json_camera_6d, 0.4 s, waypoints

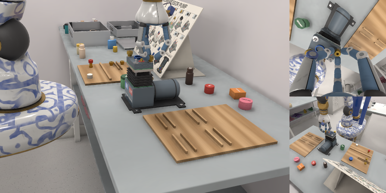R 17 -121 878, -2 92 39, 36 37 -86, 20, tips 0 -19 146, 15 9 146, -16 9 146. Base. Camera 406, 3 -92 -40
{"arm": {"position": [0.017, -0.121, 0.878], "rotation": [0.934, -0.120, 0.337, 0.357, 0.374, -0.856], "gripper": 0.020, "thumb": [0.000, -0.019, 0.146], "index": [0.015, 0.009, 0.146], "middle": [-0.016, 0.009, 0.146]}, "base": [0.000, 0.000, 0.000]}

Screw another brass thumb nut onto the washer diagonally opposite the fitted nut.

{"arm": {"position": [0.017, -0.121, 0.878], "rotation": [0.312, -0.367, 0.876, 0.950, 0.144, -0.278], "gripper": 0.022, "thumb": [0.000, -0.019, 0.146], "index": [0.016, 0.010, 0.147], "middle": [-0.017, 0.009, 0.146]}, "base": [0.000, 0.000, -0.001]}
